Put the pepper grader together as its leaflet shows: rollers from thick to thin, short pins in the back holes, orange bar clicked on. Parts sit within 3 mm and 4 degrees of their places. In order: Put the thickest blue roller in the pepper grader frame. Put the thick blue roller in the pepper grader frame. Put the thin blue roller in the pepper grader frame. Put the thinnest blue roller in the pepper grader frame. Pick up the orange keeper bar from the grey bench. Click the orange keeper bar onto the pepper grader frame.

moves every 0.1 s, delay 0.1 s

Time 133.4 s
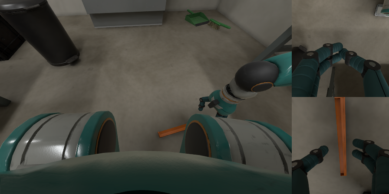C558 R566601291501600498528498404045t500468646i512531647m488530647e623496280 L435475312500600501506501400000t500505644i512496646m488496646e369436283 E501558

R502507499t500505500i500494500m500495500
R504515498i500490500
R505523496t500505500i500495500m500495500
R506528495t500505500i500495500m500495500
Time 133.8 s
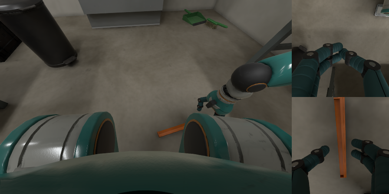C558 R566604291501600498529498404038t500472646i512526647m488527647e622497281 L435475312500600501507501400000t500505644i512496646m488496646e369436282 E500558

R507529495t500505500i500497500m500495500
R505527496t500505499i500496499m500496499
R503523498t500515494i500487496m500488496
R501520500t500505499i500496499m500496499
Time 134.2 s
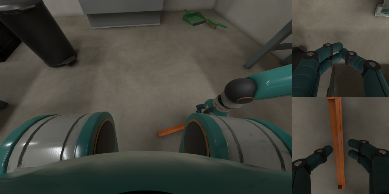C558 R568616289501600498529498404027t500477645i512521647m488522647e619503279 L435475312500600501507501400000t500505644i512496646m488496646e369436282 E500558

R500516500t500511497i500492498m500491498
R500513499t500493503i500506502m500505502
R500508500
Rm500506502
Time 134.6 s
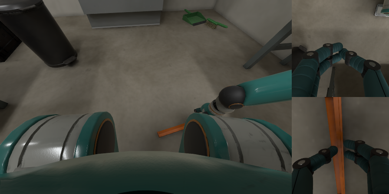C558 R569622289501600498529498404010t500487643i512514645m488515645e616507278 L435475312500600501507501400000t500505644i512496646m488496646e369436282 E500558

R500500500
hold
hold
R500502500
R499504500
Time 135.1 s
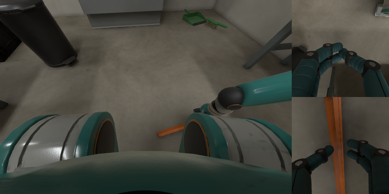C558 R569624289501600498529498404024t500479645i512520646m488520647e615508278 L435475312500600501507501400000t500505644i512496646m488496646e369436282 E500558

R498505499
R499505499501500501500
R500505499
R499505500
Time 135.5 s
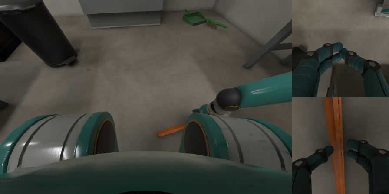C558 R568626289500600499529499404024t500479645i512520646m488520647e614509278 L435475312500600501507501400000t500505644i512496646m488496646e369436282 E500558

R499505500
R500505500
R500505500
R499505500
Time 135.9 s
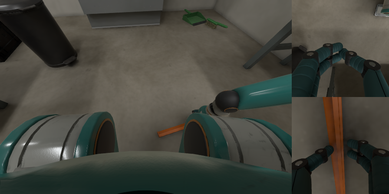C558 R568628289500600499529499404024t500479645i512520646m488520647e613510277 L435475312500600501507501400000t500505644i512496646m488496646e369436282 E500558

R500505500
R501504500
hold
R500500500
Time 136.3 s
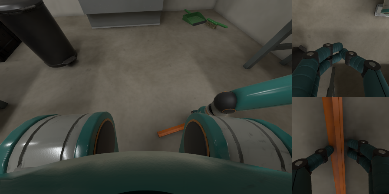C558 R568629289500600499529499404024t500479645i512520646m488520647e612511277 L435475312500600501507501400000t500505644i512496646m488496646e369436282 E500558

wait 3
Rt500499501
hold
Rt500504500i500496500m500495500
Rt500505500
Rt500505500i500496500m500495500
Rt500505500i500496500m500495500
Rt500505500i500496500m500499500
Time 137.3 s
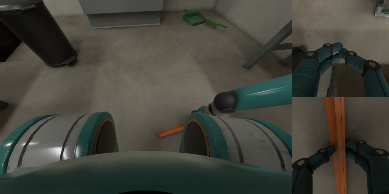C558 R568629289500600500529500404017t500482646i512517646m488517647e612511277 L435475312500600501507501400000t500505644i512496646m488496646e369436282 E500558

Rt500506500i500501500
Rt500506498i500497499m500495498
Rt500512495i500491497m500489496
Rt500517491i500485494m500484493
Rt500518491m500484494
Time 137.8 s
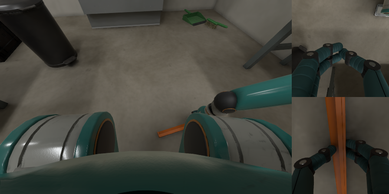C558 R568629289500600500529500404015t500484646i512516647m488516647e612511277 L435475312500600501507501400000t500505644i512496646m488496646e369436282 E500558

Rt500519491i500487495
hold
Ri500489496m500487496
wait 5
R501495499
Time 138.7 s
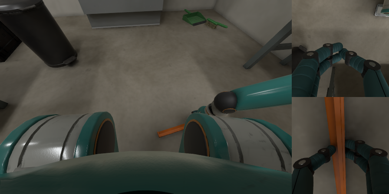C558 R568629289500600500529500404014t500483646i512515646m488514646e612511277 L435475312500600501507501400000t500505644i512496646m488496646e369436282 E500558

R500487499
R500480500
R499475501
R500472502500501500500
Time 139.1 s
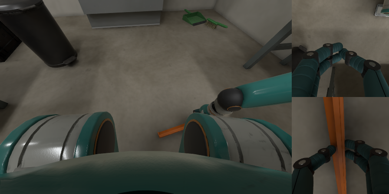C558 R568623289500600499529499404014t500483646i512514645m488514647e615508278 L435475312500600501507501400000t500505644i512496646m488496646e369436282 E500558

R499471503500503500500
R497468507500506500500
R496465512500510500500
R495464516500514500500i500491498m500487495
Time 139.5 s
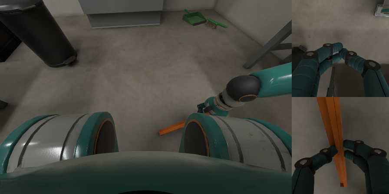C558 R567610291500600500523500403008t500488644i512512645m488513646e620501279 L435475312500600501507501400000t500505644i512496646m488496646e369436282 E500558

R494465519499517500500
R494466520499518500500
R494466521500519500500
R494466521500519500500
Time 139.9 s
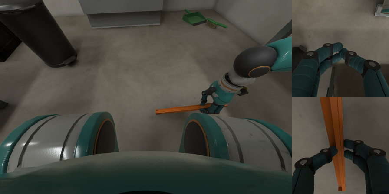C558 R565594299500600499498499400008t500488644i512512646m488512646e624494281 L435475312500600501507501400000t500505644i512496646m488496646e369436282 E500558

R494466521500518500500
R493466520500518500500
R493466520500518500500
R493466521500518500500
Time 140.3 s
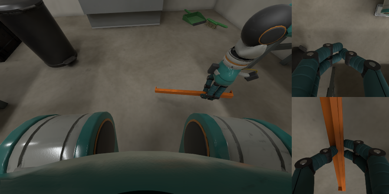C558 R562580308500600500470500405008t500488644i512512646m488512646e625489285 L435475312500600501507501400000t500505644i512496646m488496646e369436282 E500558

R494466520500518500500
R495467519500517500500
R495470518500516500500
R495478514500512500500
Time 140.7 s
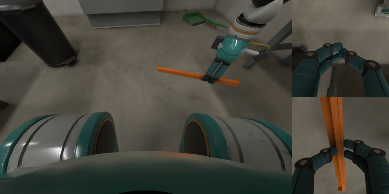C558 R560565316500600500447500415008t500488644i512513646m488512646e625484288 L435475312500600501507501400000t500505644i512496646m488496646e369436282 E500558

R497487508500507500500
R498494503500504500500
hold
hold
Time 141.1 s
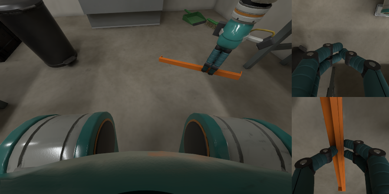C558 R558560319500600500438500422008t500488644i512513646m488512646e625482290 L435475312500600501507501400000t500505644i512496646m488496646e369436282 E500558

hold
R500499500 L500499500
R500497500e500496499 L500497500e500499501
R500492501e500494498 L500493500e500497501
R500488500e500491497 L500488499e501493501
R500485500t500514494i500490496e500488496 L500484499e501490501
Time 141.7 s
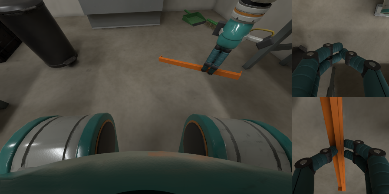C558 R558560320500600500438500421008t500488644i512513646m488512646e624483290 L435475312500600501507501400000t500505644i512496646m488496646e369437282 E500558

R500480500e500483495 L500480499e501486500
R500477500e499480495 L500477500e502483500
R501474501e500477495 L500474500e502481501
R501472501501500500500e500476495 L500472500501500500500e503481501
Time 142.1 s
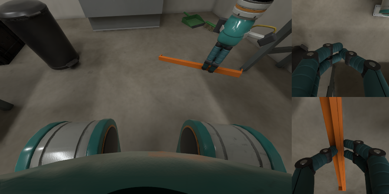C558 R558559320500600500438500421008t500488644i512512646m488512646e624482289 L435474312500600501507501400000t500505644i512496646m488496646e369437283 E500558

R500474500e499478495 L500475500e502481500
R499478500e498479495 L500479500e502481498
R500480500e497479495 L500480500e501479497
R500479500e498478495 L500479499e501478497
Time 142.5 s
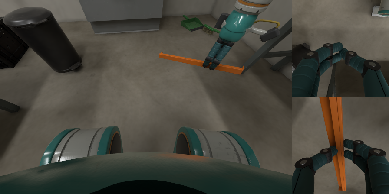C558 R558557322500600501438501421008t500488644i512512646m488512646e623481288 L435472313500600502507501400000t500505644i512496646m488496646e370438284 E500558

R500478500e498478495 L500478499e502479497
R500479501e498478495 L500479500e502479497
R500479501e498478495 L500479501e502478497
R500478500e498477495 L500478500e502478497
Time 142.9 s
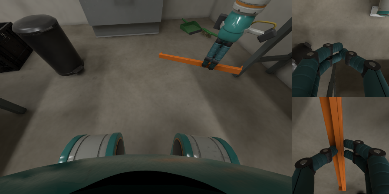C558 R558558323500600501438501421008t500488644i512512646m488512646e622483287 L435473314500600502507501400000t500505644i512496646m488496646e371440283 E500558

R500478500e498477495 L500479500e501478497
R500478500e498477495 L500478500e502478497
R500478500e498478496 L500478500e502479498
R500479500e498479496 L500479501e502480498
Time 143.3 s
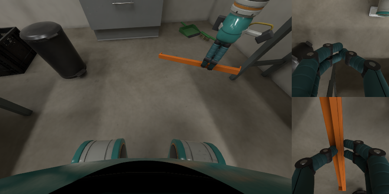C558 R558558324500600501438501421008t500488644i512512646m488512646e621484286 L435474315500600501507501400000t500505644i512496646m488496646e372441283 E500558

R500480500e498480496 L500481501e501480498
R500479500e498479497 L500479500e502480498
R500479500e498479497 L500479500e502480498
R500479500e498479497 L500480500e502480498
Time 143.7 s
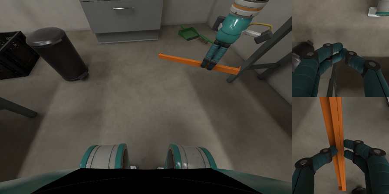C558 R559559324500600501438501421008t500488644i512512646m488512646e620484285 L435474315500600501507501400000t500505644i512496646m488496646e372442282 E500558

R500479501e498479497 L500480500e502480499
R500479500e498479497 L500479500e502480499
R500478500e499479497 L500477500e502479499
R500479500e499480498 L500479500e502480499
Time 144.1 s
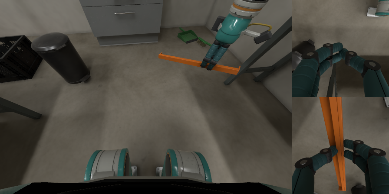C558 R559559324500600501438501421008t500488644i512512646m488512646e619484283 L435474315500600502507501400000t500505644i512496646m488496646e373443281 E500558

R500480500e499481498 L499481500e502482499
R500480500e499481498 L499480500e502482500
R500480500e499481498 L500479501e502481500
R500480500e499481498 L501480501e502481500
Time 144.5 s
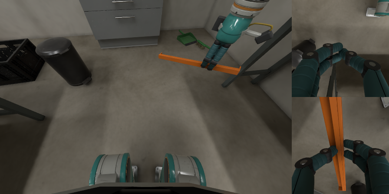C558 R558559323500600501438501421008t500488644i512512646m488512646e619483282 L434474315500600501508501400000t500505644i512496646m488496646e373442280 E500558

R500479499e499480498 L500480500e502481500
R500479499t500513494m500487494e499480498 L500480500e502481499
R500482500e498482497 L500482500e501482499
R500486500e497483497 L500486500e501482498
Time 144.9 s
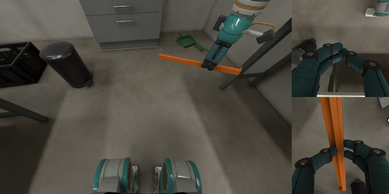C558 R559558323500600501438501421008t500487644i512512646m488512646e619484281 L435473314500600501508501400000t500505644i512496646m488496646e374443279 E500558

R500490500e498487498 L500490500499500500500e501487499
R500494499499500500500e499494498 L500494500
R500498499
hold
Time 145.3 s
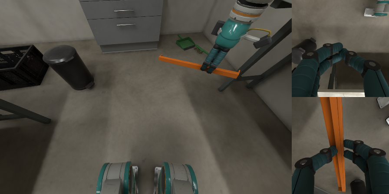C558 R559561321500600500438500421008t500487644i512512646m488512646e618486279 L435476313500600500507500400000t500505644i512496646m488496646e374445278 E500558

hold
R500498500
hold
R499498500
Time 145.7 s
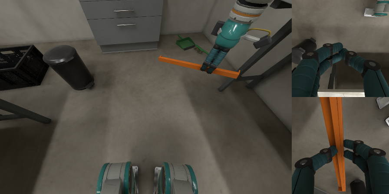C558 R559561321500600499438500421008t500487644i512512646m488512646e617486279 L435476313500600500507500400000t500505644i512496646m488496646e374445278 E500558

R496493500500501502500 L503497501501503499500t500505500i500496500m500495500
R492486499500503503500 L506495502503506498500t500515501i500484501m500484501e501497501
R488478499499506505500 L509492503504510497500t500522501i500477501m500478501e499492499
R484471498499507506500e502495501 L511490504505512496500t500519501i500480501m500481501e499487497
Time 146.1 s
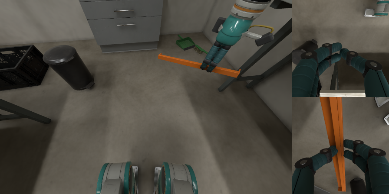C558 R557559321499600499437499422008t500487644i512512646m488512646e618485279 L436475314502600502505501400000t500507644i512495646m488494646e375444278 E500558

R482466498499509507500e502492503 L514488506506514494500i500487500m500488500e500487497
R480463497498510508500 L516487506507516493500
R479460498499510508500 L517486506507517493500
R478460497499510508500 L517487506507517494500
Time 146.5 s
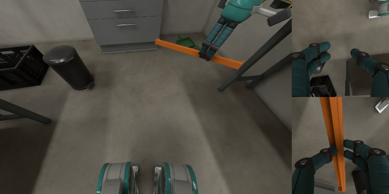C558 R550546320490599499429492430008t500487644i512512646m488512646e618482280 L441471316509599508486510401038t500528646i512473647m488473647e375440278 E500558

R478460497498510509500 L516487506507517494500
R478461497498510509500 L516487506507517493500
R478460497498510508500 L516487506507517493500
R478460496498510508500 L516487507507517494500
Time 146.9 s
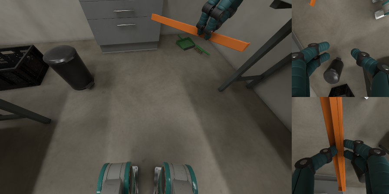C558 R539527319476597499420480443008t500487644i512512646m488512646e618478282 L449465319523596515461523411040t500529646i512472647m488472647e376441280 E500558

R478460497499511509500 L516487507507517494500
R478461497499511509500 L516487506507516493500
R478461496498510509500 L517488506507516493500
R478460496498510508500 L516488507507517494500
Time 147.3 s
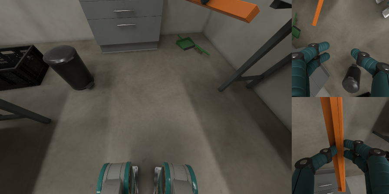C558 R531512318465594502416470455008t500487644i512512646m488512646e616475286 L456460322535592517445535424040t500529646i512472647m488472647e378443283 E500558

R478460497498510508500 L516487507507517494500
R478461497499510509500 L517487507507517493500
R478461497499510509500 L517487507507516493500
R478460497499511509500 L516487507507516494500
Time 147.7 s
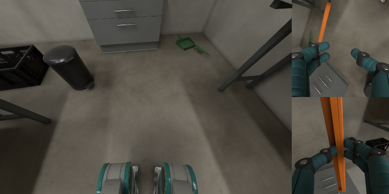C558 R520493316454588506414457471008t500487644i512512646m488512646e612471291 L464454325549586515431549447040t500529646i512472647m488472647e381446287 E500558

R477460496498510509500 L516487507507517494500
R478461496498510509500 L516488507507517494500
R478462497499510508500 L517488507507517493500
R479463497499510508500 L517488506507516493500e512505511
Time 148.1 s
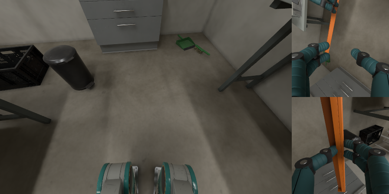C558 R510476315444582512417446485008t500487644i512512646m488512646e606466298 L471448328560579510426560470040t500529646i512472647m488472647e387449293 E500558

R480465497499509508500 L515489506507515494500
R483469497499508507500 L513490506506513495500
R487476498499506505500 L511491505504510496500
R491483499500505504500 L508494503503507497500
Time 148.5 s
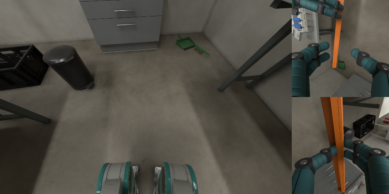C558 R501460314438576519422437497008t500487644i512512646m488512646e599458303 L478443330569573503427568493040t500529646i512472647m488472647e393451298 E500558

R495491499 L504497501502504498500
hold
hold
hold
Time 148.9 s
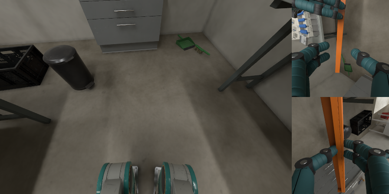C558 R499456313436574522425434501008t500487644i512512646m488512646e597456305 L480441331571571500429571500040t500529646i512472647m488472647e395451300 E500558

E507492
E527468
Rt500513495i500489496m500487494 E555435
E582403
E598384
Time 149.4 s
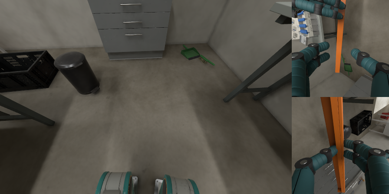C552 R506458311438574527425434508008t500487645i512512646m488512646e603458294 L489443331571571493430571506040t500529646i512472647m488472647e401453307 E505552

E599383
E584401
E555434
hold
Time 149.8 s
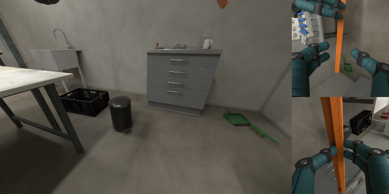C527 R534467300452574547432434533007t500487645i512512646m488512646e619467249 L525452324564571469436571531040t500529646i512472647m488472647e435462333 E526527

hold
hold
hold
hold
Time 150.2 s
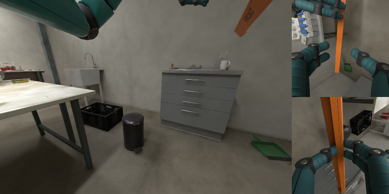C517 R544471294459574554438434543007t500487645i512512646m488512646e621471232 L538456319559571461441571539040t500529646i512472647m488472647e450466340 E534517

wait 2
B501499497
B502497492
B504495485
B506493478
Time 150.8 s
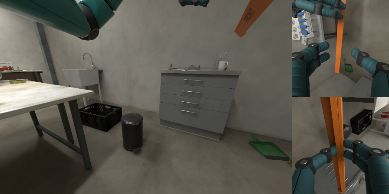C517 R544471294459574554438434543007t500487645i512512646m488512646e621471232 L538456319559570460441571539040t500529646i512472647m488472647e450466340 E534517

B508491471
B509489464
L501500500 B511486457
B513484451
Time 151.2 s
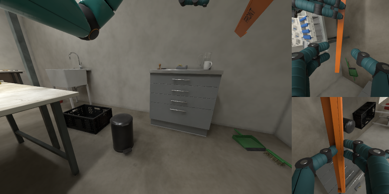C517 R544471294459574554438434543007t500487645i512512646m488512646e620471234 L538456319559571460441571539040t500529646i512472647m488472647e447466339 E534517

B514483446
B515481441
B516479436
B517477432
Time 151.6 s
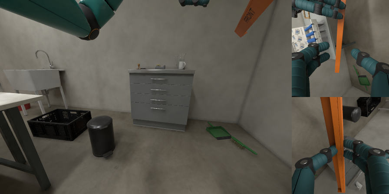C517 R544471294459574554438434543007t500487645i512512646m488512646e621471232 L538456319559571460441571539040t500529646i512472647m488472647e450466340 E534517

B518476428
B519475424
B520474421
B520473419
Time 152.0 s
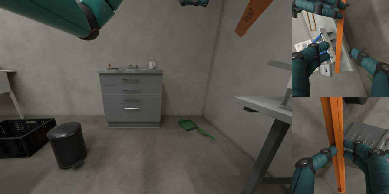C517 R544471294459574554438434543007t500487645i512512646m488512646e618471235 L538456319559571460441571539040t500529646i512472647m488472647e445466339 E534517

B521473416
B521472415
B521472414
B521472415
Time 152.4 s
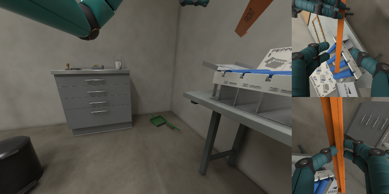C517 R544471294459574554438434543007t500487645i512512646m488512646e618471236 L538456319559571460441571539040t500529646i512472647m488472647e444466339 E534517

B521472415
B521472416
B520473417
B520473419
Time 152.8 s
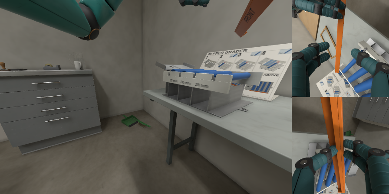C517 R544471294459574554438434543007t500487645i512512646m488512646e618471236 L538456319559571460441571539040t500529646i512472647m488472647e444466339 E534517

B519474423
B519476426
B518477429
B517478434
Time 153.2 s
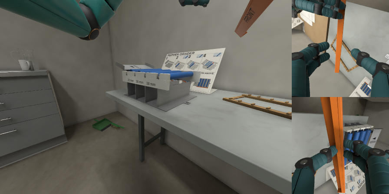C517 R544471294459574554438434543007t500487645i512512646m488512646e618471235 L538456319559571460441571539040t500529646i512472647m488472647e445466339 E534517

B515480439
B514482444
B513484449
B512486455
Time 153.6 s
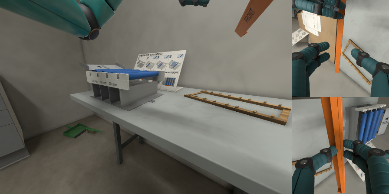C517 R544471294459574554438434543007t500487645i512512646m488512646e621471232 L538456319559571460441571539040t500529646i512472647m488472647e450466340 E534517

B510488461
B508490468
B507492475
B505494482
